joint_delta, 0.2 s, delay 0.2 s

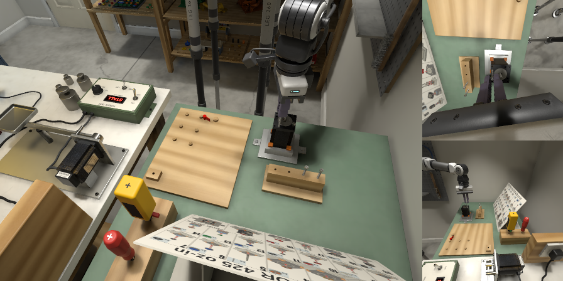R joints -87 106 90 106 75 86 56, 643 266 173, -1 1 -100, -96 -27 1, 7. Torso joints 638. Base. Camera 1103 255 612, -58 -23 -78, -29 96 -7

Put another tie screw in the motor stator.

R504471539511540468490493 B500500500
